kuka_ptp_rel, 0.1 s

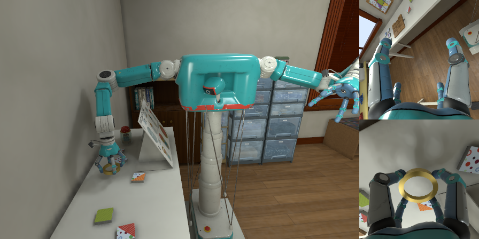R joints 17 84 -44 95 81 -62 -102, 343 -550 63, 0 0 -100, -45 89 0, 69, tips 0 -44 123, 41 0 123, 0 39 123, -41 0 123. L joints 37 66 -13 100 -73 78 -135, 484 301 358, 26 -69 -67, -96 -27 -10, 126, tips 0 73 123, 73 0 123, 0 -73 123, -73 0 123. Torso joints 558. Base. Camera 1093 -291 562, -94 7 -35, 8 100 -2

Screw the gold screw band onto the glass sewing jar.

R: PTP_REL {A1 -1.07, A2 3.03, A3 0.58, A4 3.73, A5 0.91, A6 0.64, A7 -6.38}
R: GRIP(54.7)
